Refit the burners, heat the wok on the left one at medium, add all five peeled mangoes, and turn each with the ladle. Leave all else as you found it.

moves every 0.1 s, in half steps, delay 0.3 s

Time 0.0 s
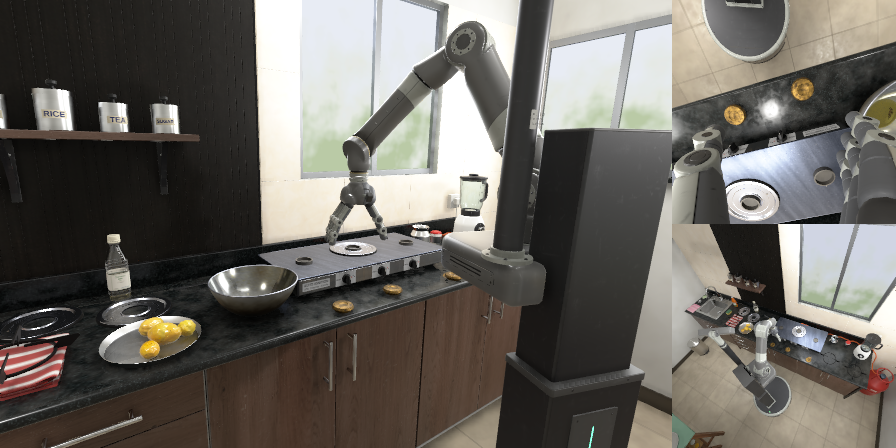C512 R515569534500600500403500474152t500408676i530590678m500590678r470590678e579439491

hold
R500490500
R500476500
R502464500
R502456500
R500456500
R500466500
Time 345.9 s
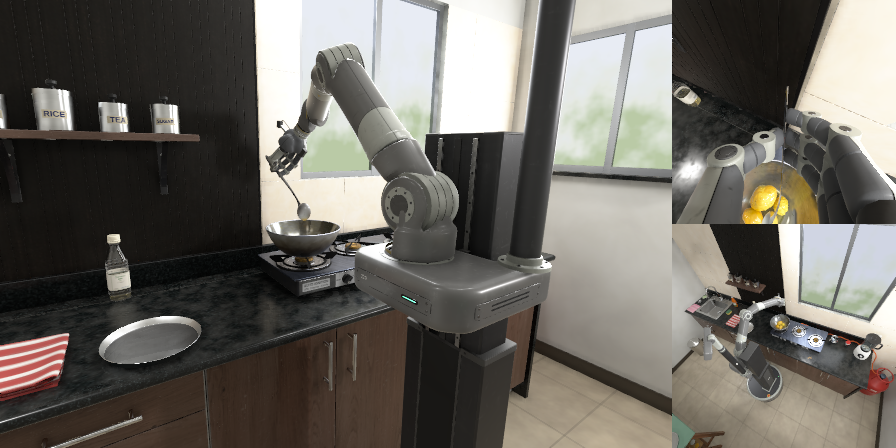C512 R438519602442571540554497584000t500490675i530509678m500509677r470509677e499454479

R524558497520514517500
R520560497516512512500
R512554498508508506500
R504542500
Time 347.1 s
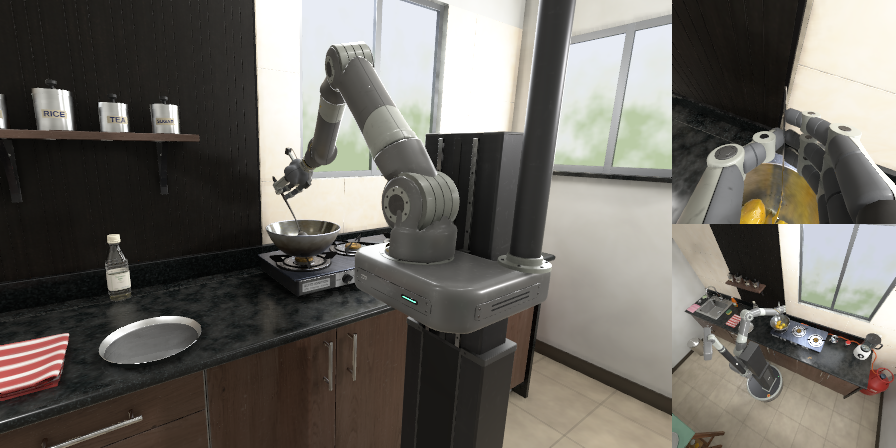C512 R443542602440557556563491577000t500490675i530508677m500509677r470510678e504452481

R473520445529482477500e461494455
R479526445529482477500
R484530444531482479500
R490534442533482479500
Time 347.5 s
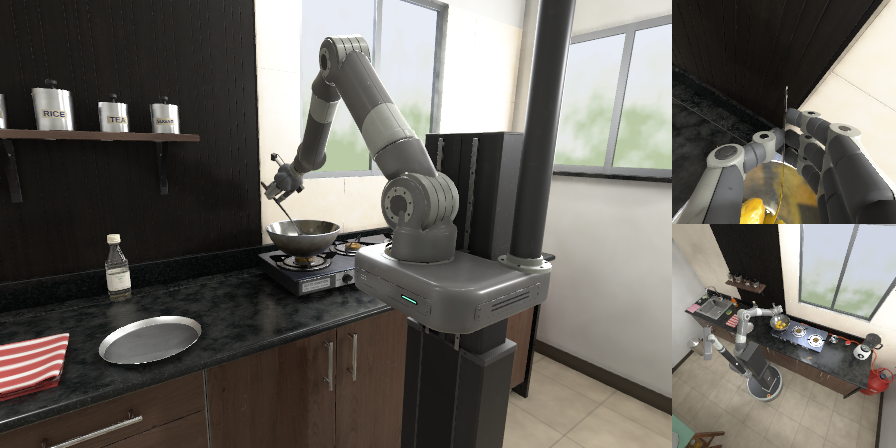C512 R436544593442556559552470580000t500490675i530508677m500509677r470509677e501449474

R496538442533482479500
R499538446532484483500
R503524470522490489500e449524469
R504502496510496494500e478510487
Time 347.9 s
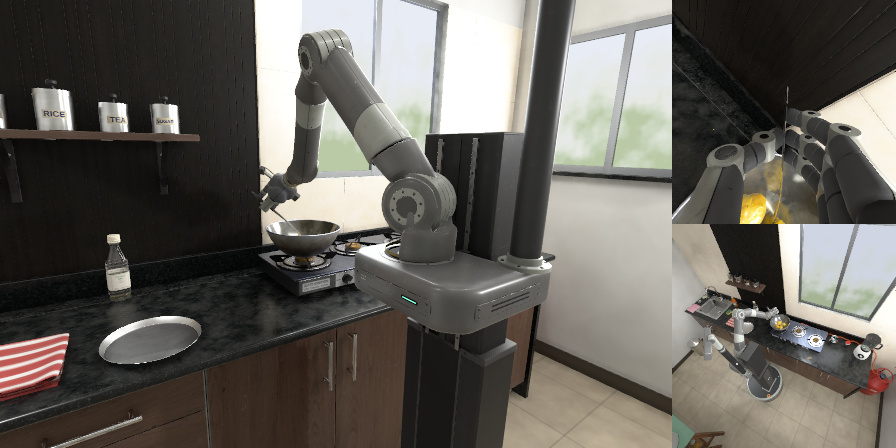C512 R432552579442551564531442575000t500490675i530509678m500509677r470509677e489450463

R509474520494498502500
R519448539478500509500
R527436549472500513500i500484493r500488494
R529438551472500513500
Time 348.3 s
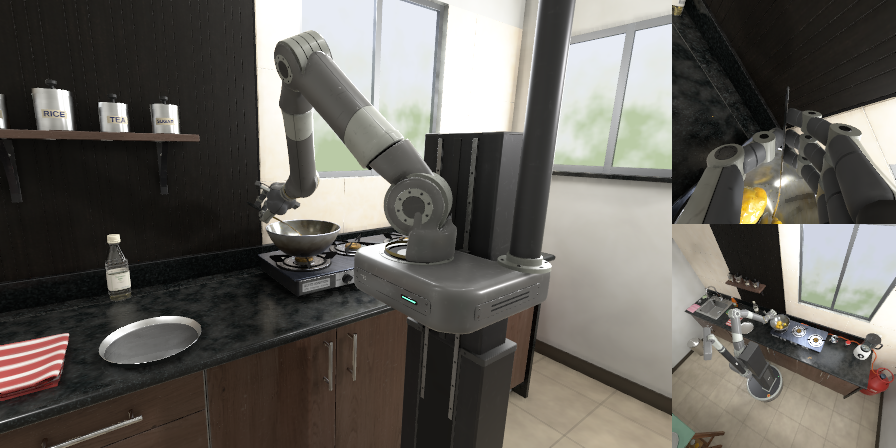C512 R432556572441545567520428566000t500490675i530509678m500509677r470508677e479454457

R525442553472500513500
R526446557470498513500e535504541
R530452559468498515500e511520544
R532456561466500515500e505530552
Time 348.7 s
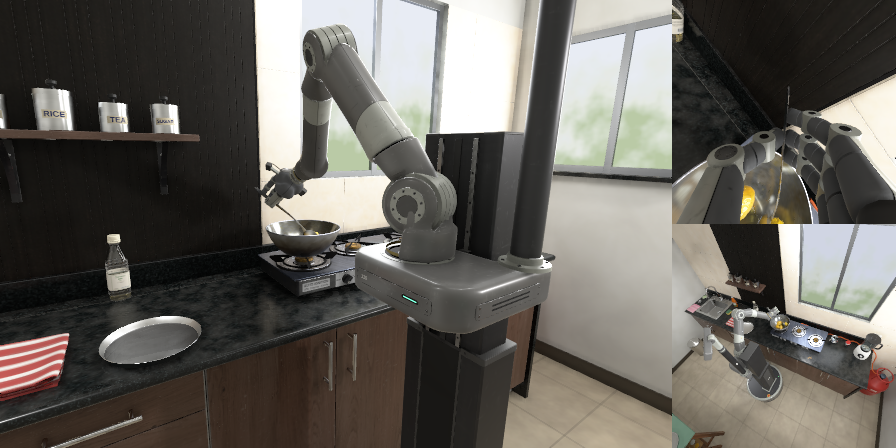C512 R437545582437551558526443578000t500490675i530509678m500509677r470508677e495448465

R536454573462500517500e510542572
R542456581459500521500
R542462579459500521500
R534468569466498517500
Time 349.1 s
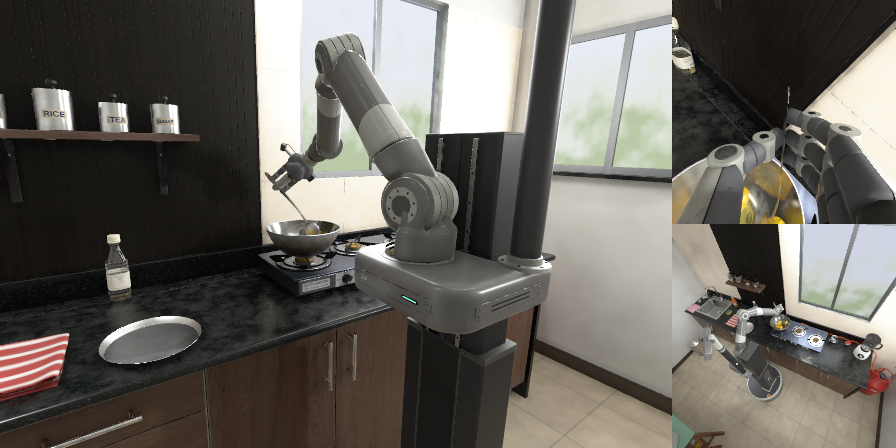C512 R442534594430556545531468589000t500490675i530509678m500509677r470508677e499451475

R525468549476498513500
R513466526484502508500
R490460494492504496500
R469460467498508486500
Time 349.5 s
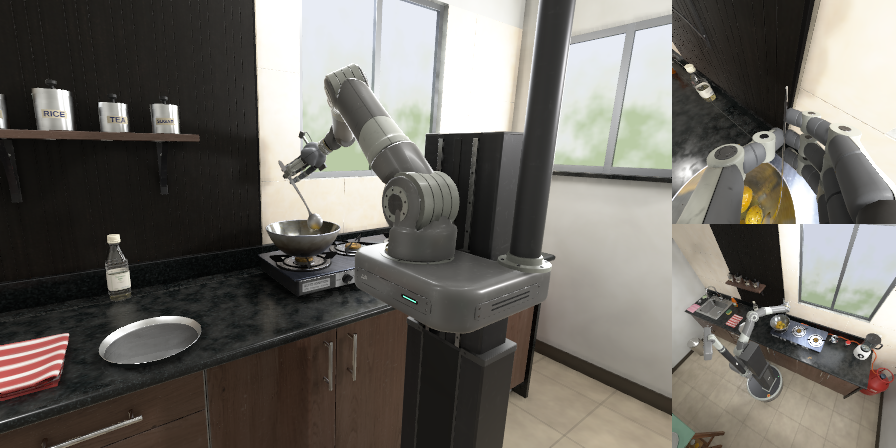C512 R451525611422557527533501594000t500490675i530508678m500509677r470509677e505465495

R449464449504518484500
R444470442508526484500
R446478441508528484500
R449484445508526486500
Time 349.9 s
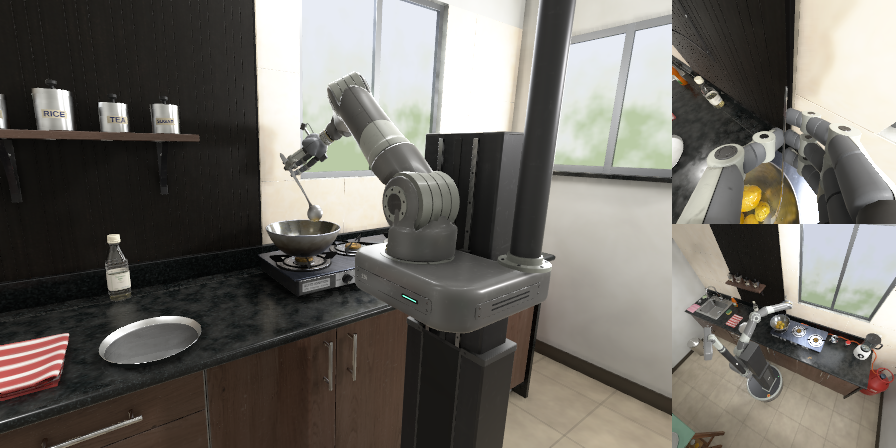C512 R450517611424561525537508593000t500490675i530508678m500509677r470509677e504466495

R461490457508522490500
R473492471506516492500
R486496486
hold
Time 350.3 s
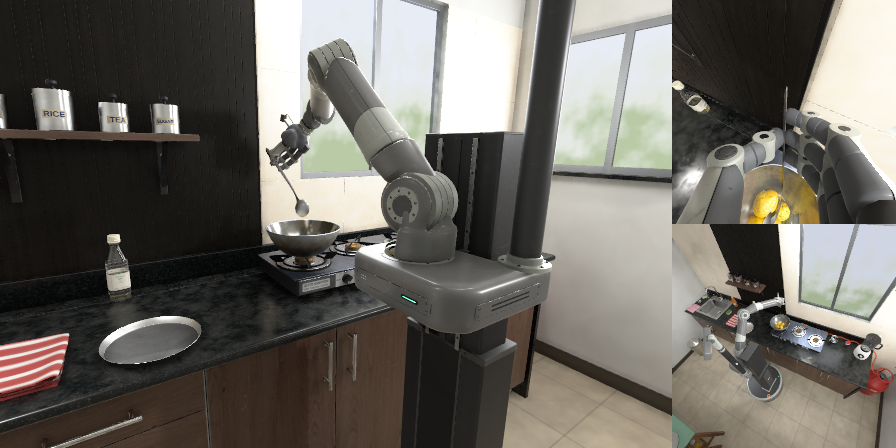C512 R438513599437566542554498584000t500490675i530508678m500509677r470509677e494452473

hold
hold
hold
Rt500523488r500485493
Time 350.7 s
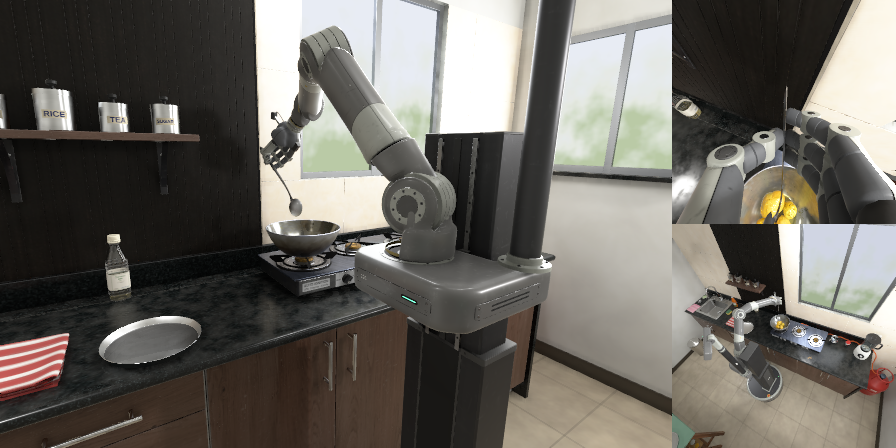C512 R434512595443566548560494580000t500490675i530508678m500509677r470509677e491450466

hold
hold
R500500498
hold
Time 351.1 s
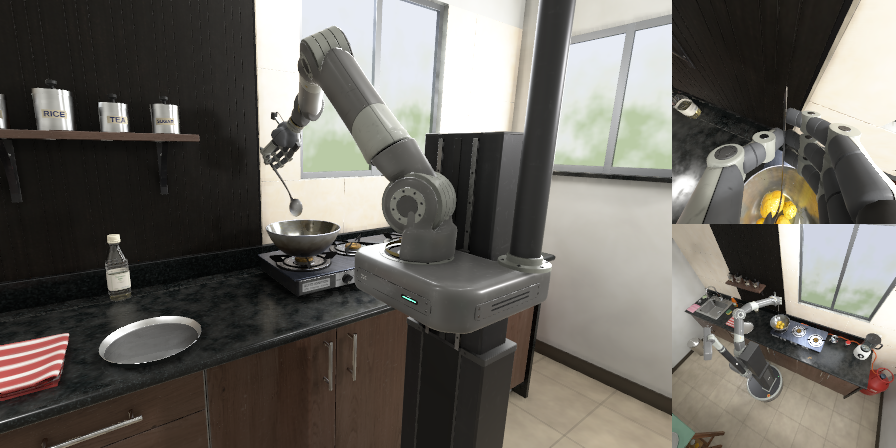C512 R434512595443566548560494580000t500490675i530508678m500509677r470509677e491450466

hold
R500500500
hold
hold
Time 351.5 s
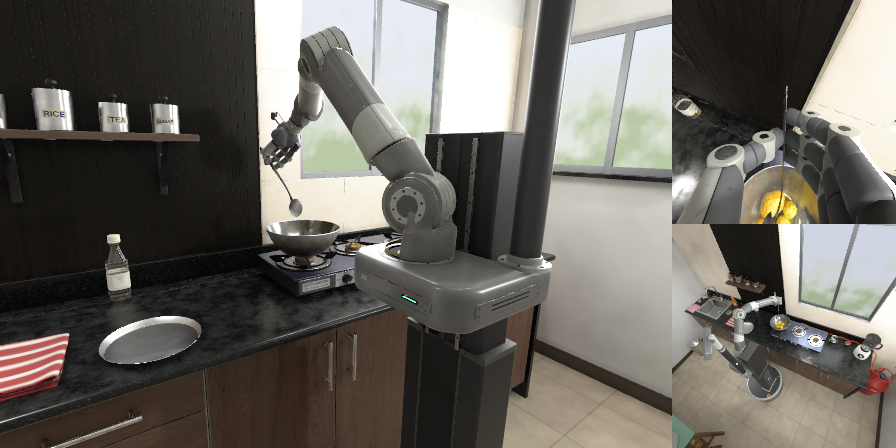C512 R434512595443566548560494580000t500490675i530508678m500509677r470509677e491450466

hold
hold
hold
hold
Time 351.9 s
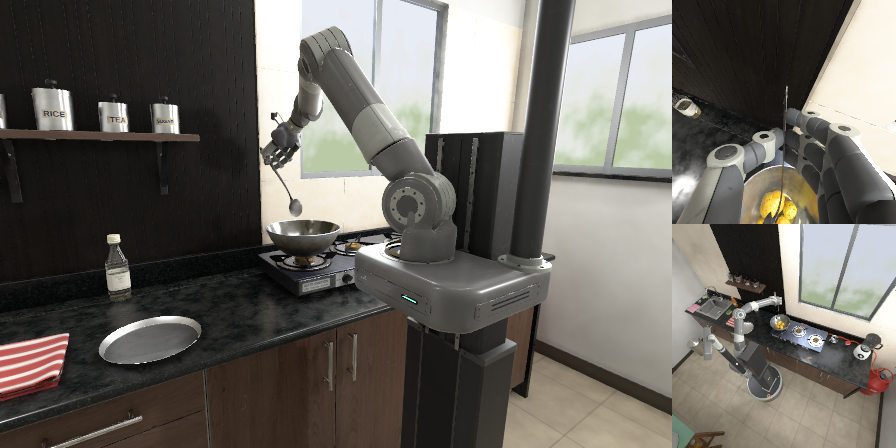C512 R434512595443566548560494580000t500490675i530508678m500509677r470509677e491450466

hold
hold
hold
hold
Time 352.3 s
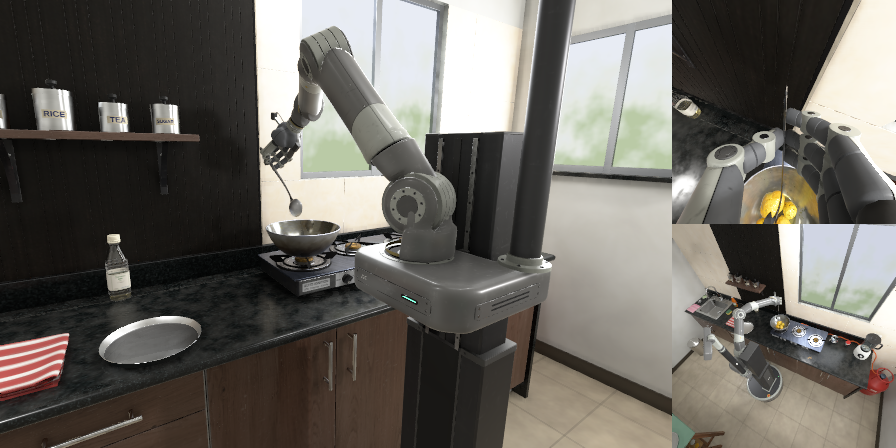C512 R434512595443566548560494580000t500490675i530508678m500509677r470509677e491450466

R489504478502498494500
R477508453506494488500
R462512427510488482500
R452516411513486476500
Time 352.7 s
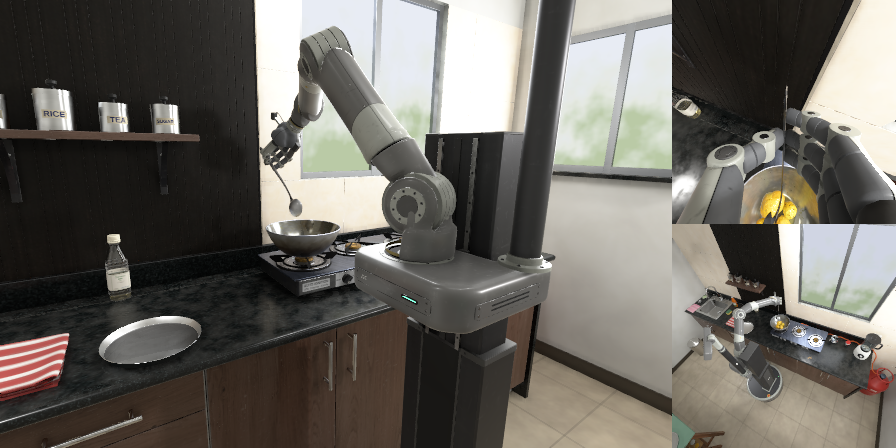C512 R434512595443566548560494580000t500490675i530508678m500509677r470509677e491450466

R447518401515486474500
R445520396515484474500
R443524398515484472500
R439528404517484470500
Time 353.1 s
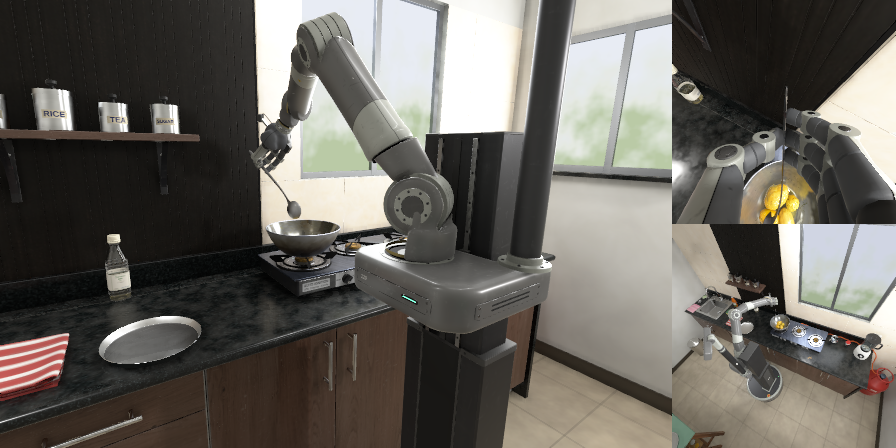C512 R427515581447569549552481583000t500490675i530508678m500509677r470509677e490445454

R428534412517484470500
R420542420515484472500
R416550434515484472500
R411558446515484472500
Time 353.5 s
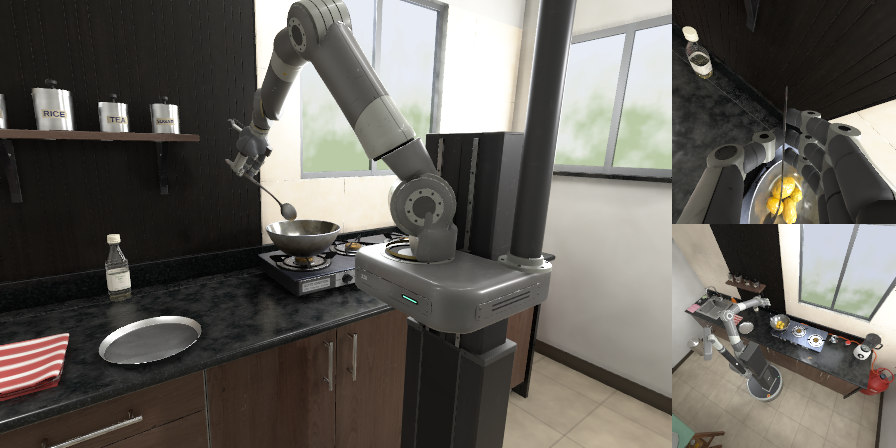C512 R414520559455573552536461585000t500490675i530508678m500509677r470509677e488443437

R409564458515484474500
R409568470517486476500
R414574484517486476500
R420582492515484474500
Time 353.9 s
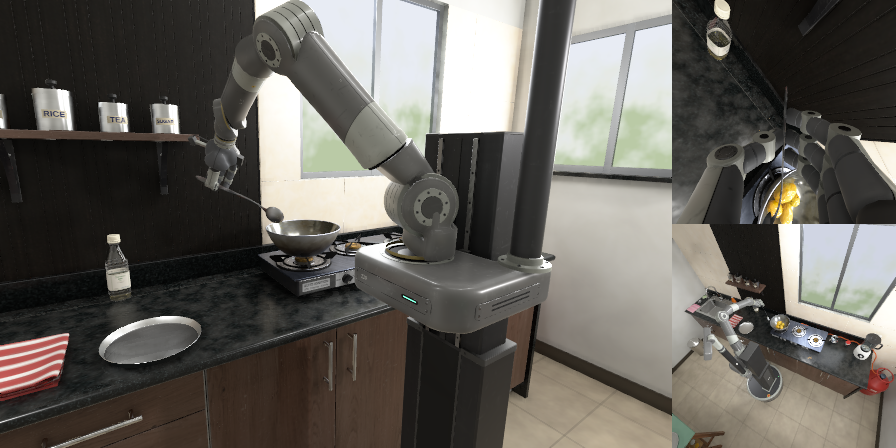C512 R396531543464575556515446583000t500490675i530508678m500509677r470509677e473453425

R432588502513486478500
R444592512510490486500
R455594521508492490500
R465596529506492490500
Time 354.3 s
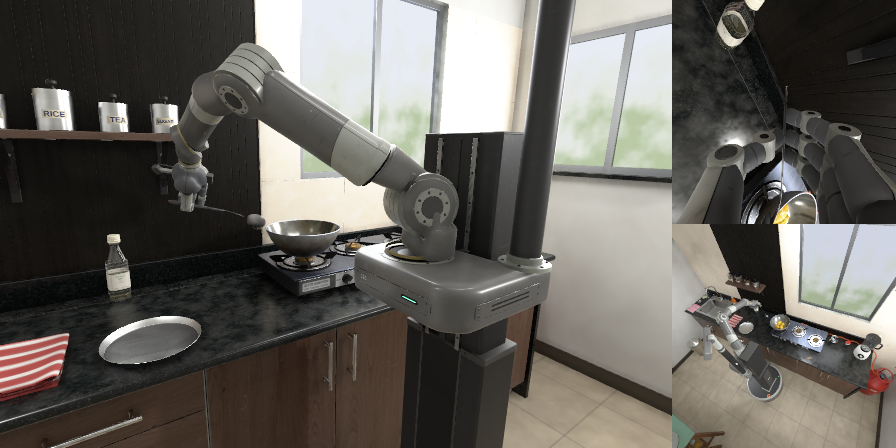C512 R377548539472574561494435576000t500490675i530508678m500509677r470509677e457474422

R473596535506492490500
R477596539506492490500
R479596539506492492500
R481594539508494492500
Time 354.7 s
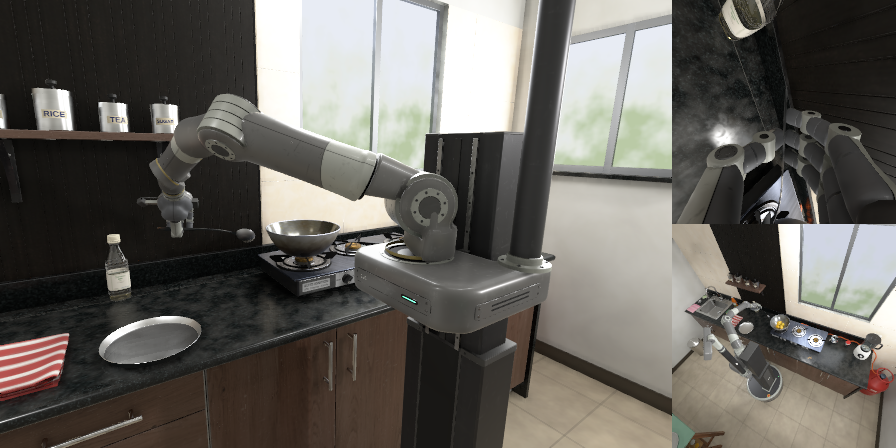C512 R366569543476573564482432571000t500490675i530508678m500509677r470509677e447493428

R485590538508494492500
R491586532506494492500
R503574524
R512562516
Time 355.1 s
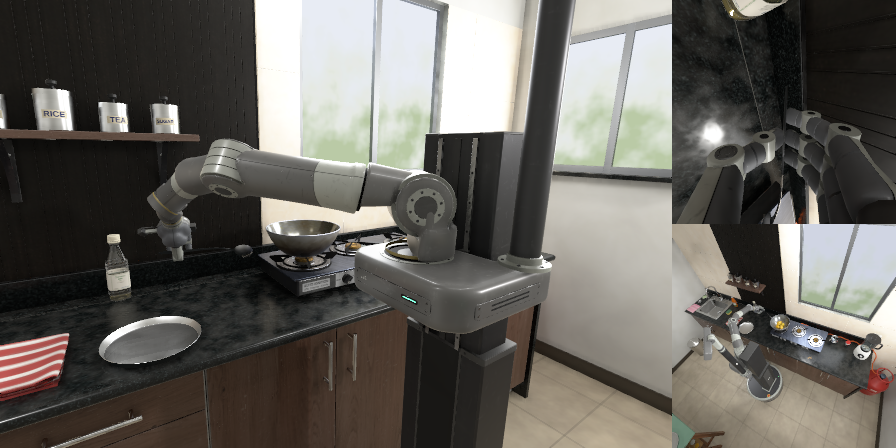C512 R361591552478572566474430567000t500490675i530508678m500509677r470509677e443514439

R514554510500498502500
R514550506
R512538504
R506524502
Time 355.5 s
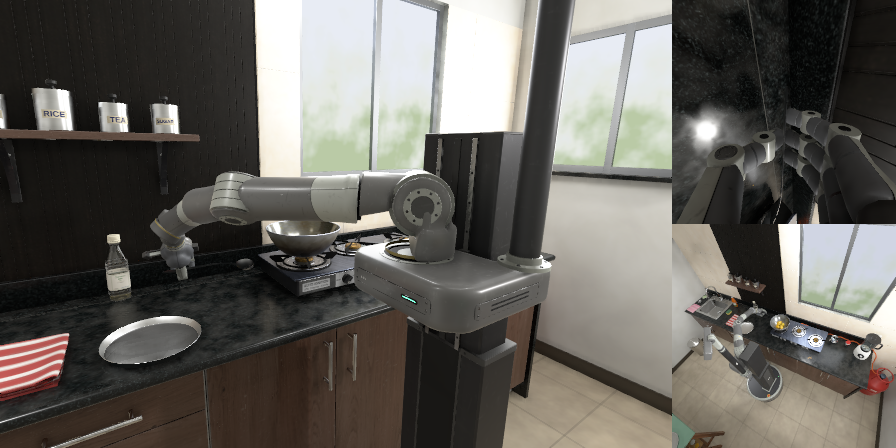C512 R361609557480571568469430564000t500490675i530508678m500509677r470509677e444528446

R502520502
R502518500
R500510500
hold
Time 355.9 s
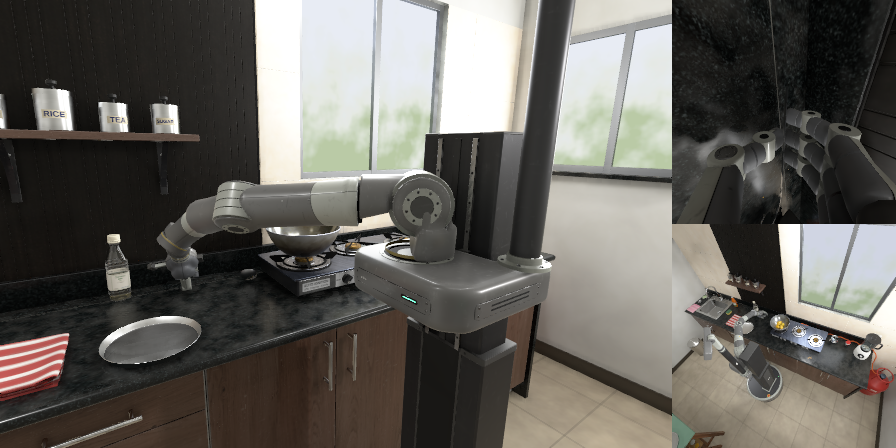C512 R363618558478571567469430564000t500490675i530508678m500509677r470509677e444533448

hold
hold
hold
hold
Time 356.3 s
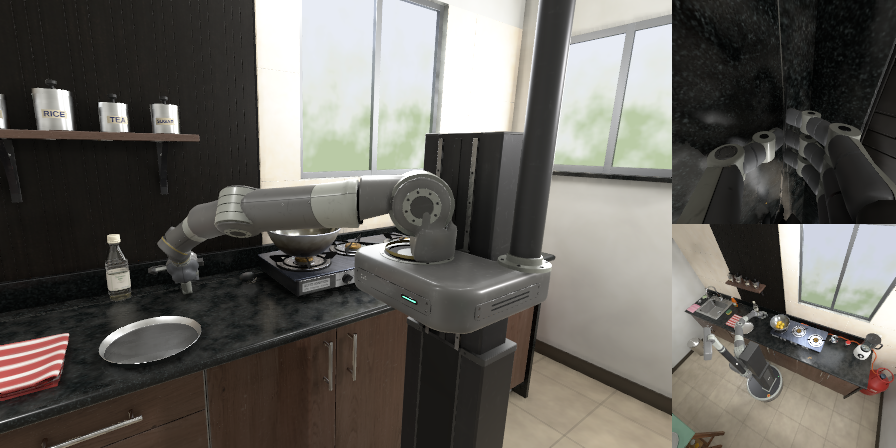C512 R363621558478571567469430564000t500490675i530508678m500509677r470509677e445535448

hold
hold
R500494502t500511495i500492497m500492497r500493497
R500490504t500499500i500499500m500499500r500499500
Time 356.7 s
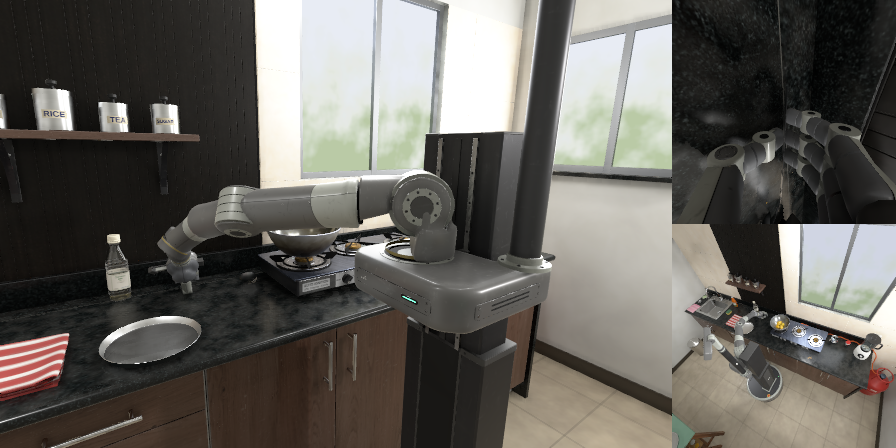C512 R363620558478571567469430564000t500490675i530508678m500509677r470509677e445535448

R500492502t500499500i500501500m500501500r500502500
R500496498r500501500
R500496494t500500499i500501499m500502499r500502499
R502496492t500501499i500499499m500500499r500501500
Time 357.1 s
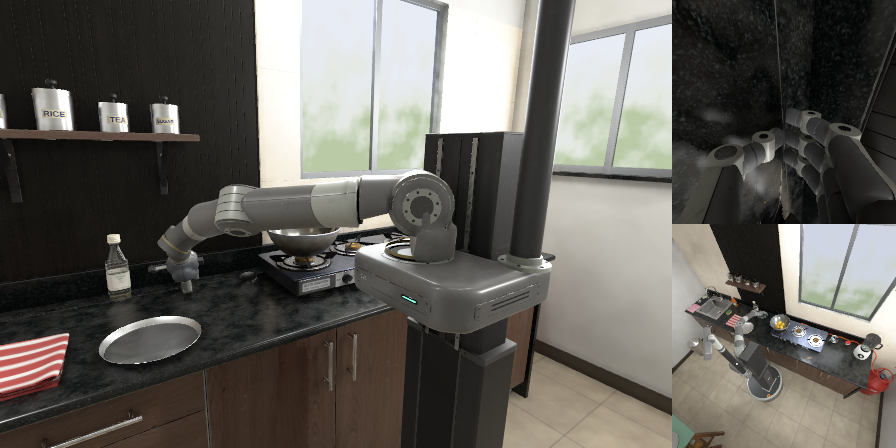C512 R363619559478571567469430564000t500488675i530509678m500509678r470509677e445534449

R504494490t500492499i500510499m500509500r500509500
R506494488t500494500i500508500m500505501r500505501
R506496486t500485500i500515500m500513501r500512501
R506494484t500493501i500505501m500505501r500505501
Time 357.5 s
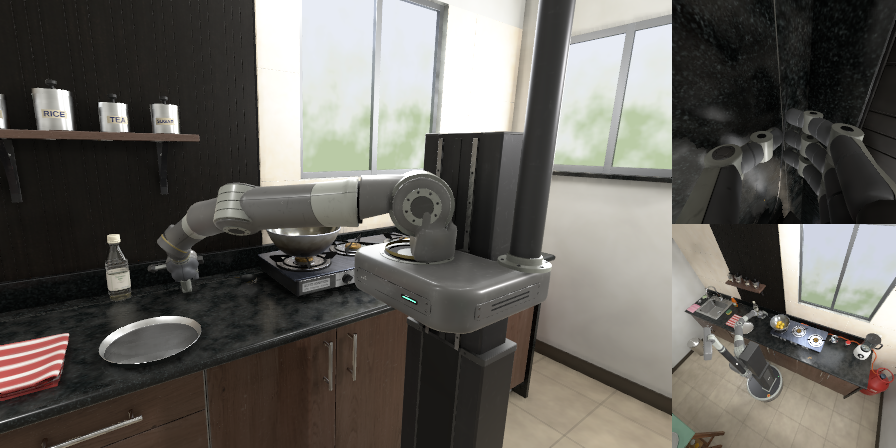C512 R363619558478571567469430564001t500486675i530511678m500511677r470511677e444533447

R506480482t500488500i500510500m500512500r500512500
R509464478t500487500i500512500m500514500r500515500
R511448468m500513500e493456452
R515436460t500497500i500503500m500503500r500503500e497436446
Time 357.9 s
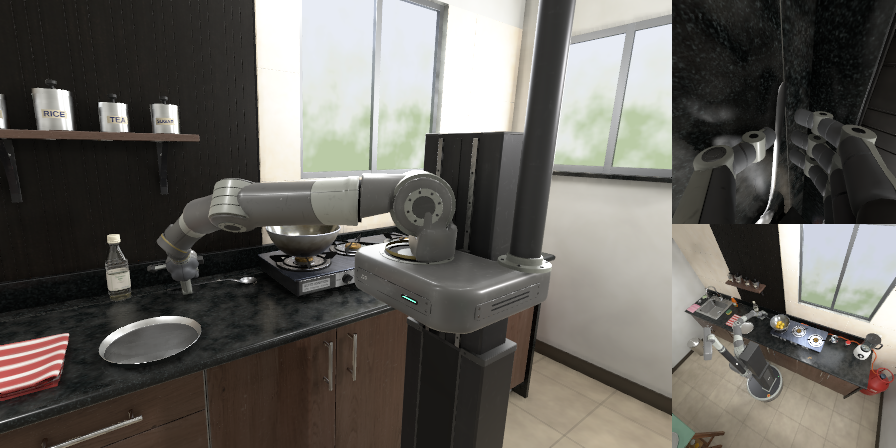C512 R364618555478571567469430564022t500475675i530523678m500521678r470521678e443530443

R521430451492496496500t500493500i500507500m500507500r500507500e505406458
R526428445484492494500t500486500i500514500m500514500r500514500e515386476
R526428441480490491500t500483500i500517500m500517500r500517500
R526428437478488489500
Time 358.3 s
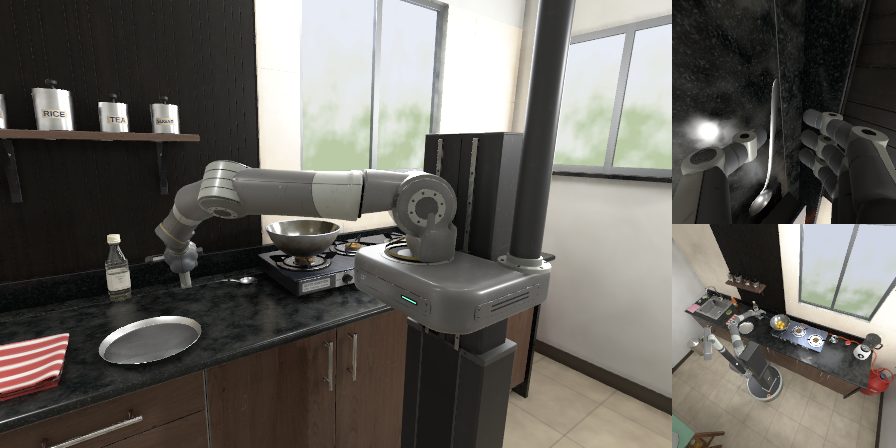C512 R367607548478571567469429564046t500464675i530533678m500533678r470534678e442519433

R526428435478488489500t500493500
R528428435478490491500
R528430435478490491500
R526430437476490491500
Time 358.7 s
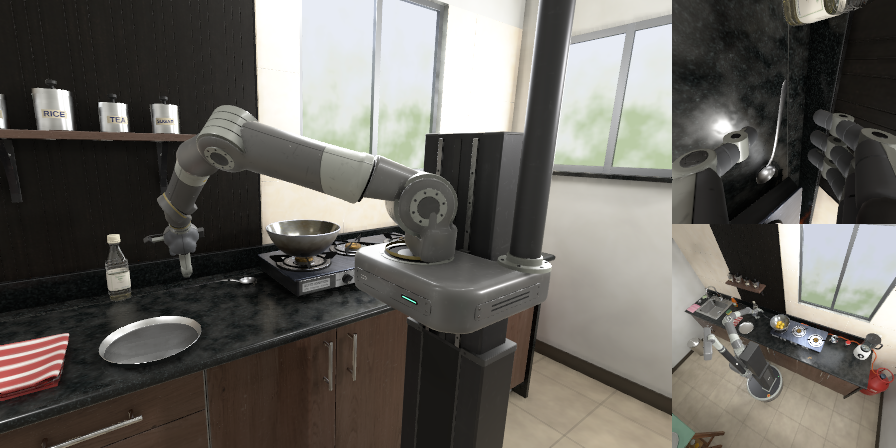C512 R372591534477580556460440569075t500450676i530548678m500548678r470549678e447493429

R526430441478490489500
R524436445480490491500
R517450454484492494500
R513466470488494494500
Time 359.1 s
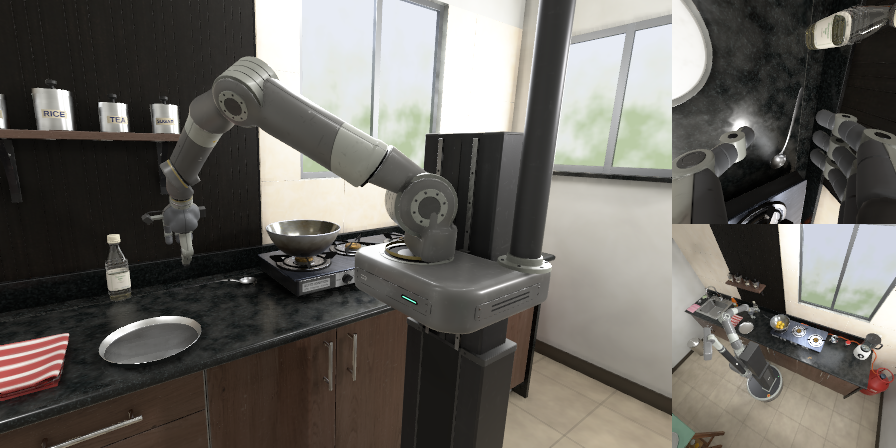C512 R378576519477588540451454574079t500448676i530550678m500550678r470550678e457472428

R506482486
hold
hold
hold
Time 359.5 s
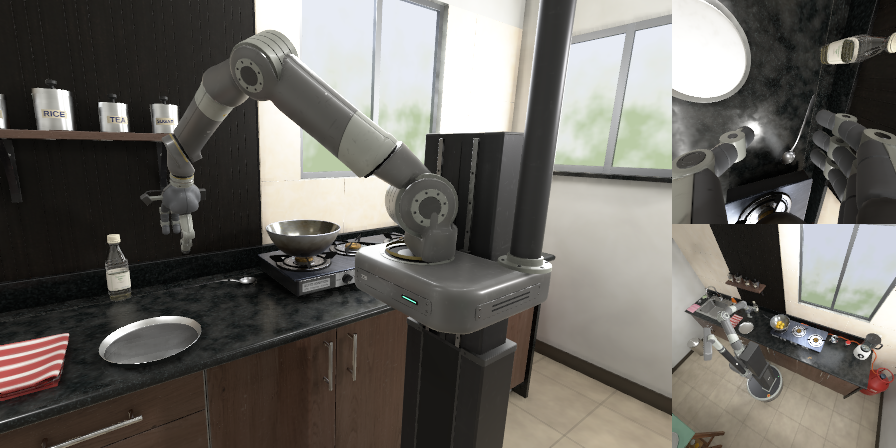C512 R383565509479593529444464575079t500448676i530550678m500550678r470550678e465462428

hold
hold
hold
hold
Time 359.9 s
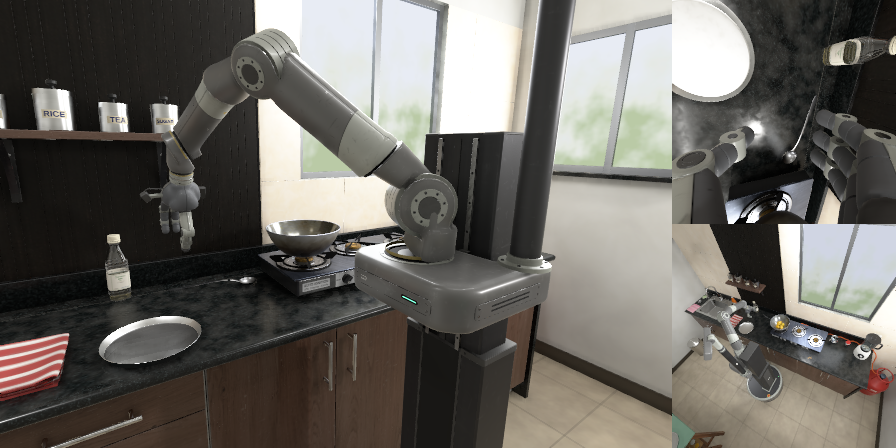C512 R383564509480594528444465575079t500448676i530550678m500550678r470550678e465462428

hold
hold
hold
hold
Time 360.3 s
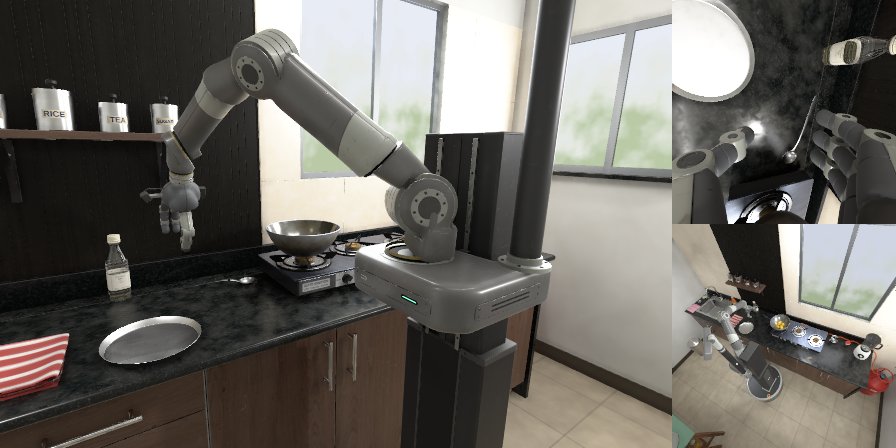C512 R383564509480594528444465575079t500448676i530550678m500550678r470550678e465462428

hold
hold
hold
hold
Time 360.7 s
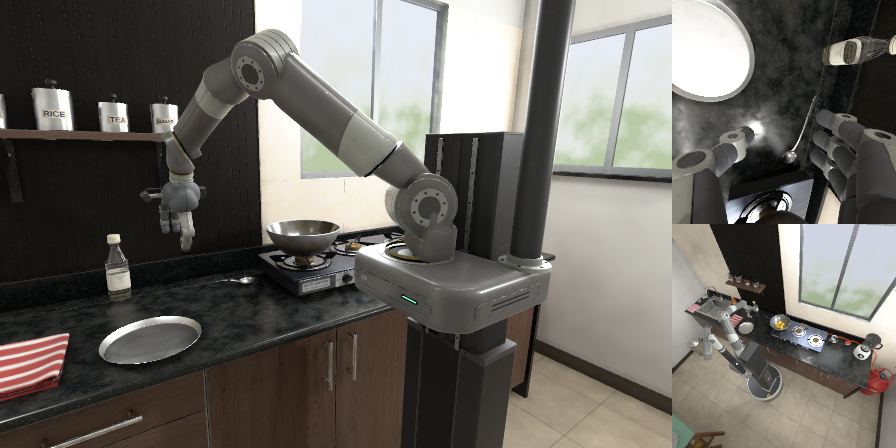C512 R383564509480594528444465575079t500448676i530550678m500550678r470550678e465462428

hold
hold
hold
hold
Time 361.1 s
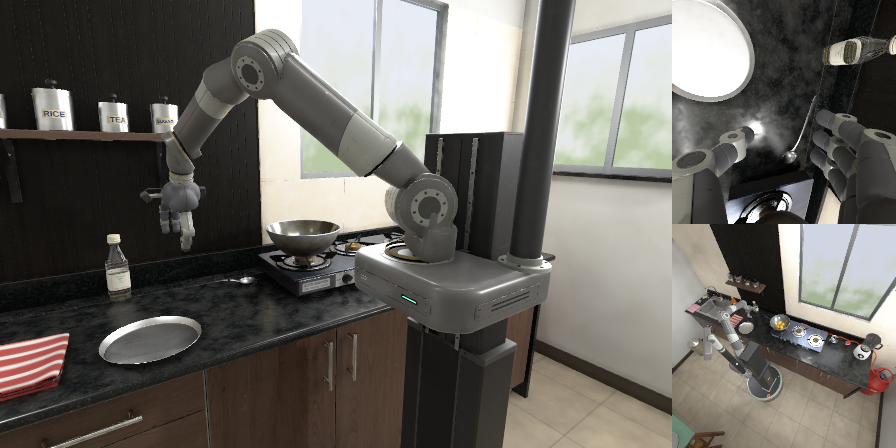C512 R383564509480594528444465575079t500448676i530550678m500550678r470550678e465462428

done
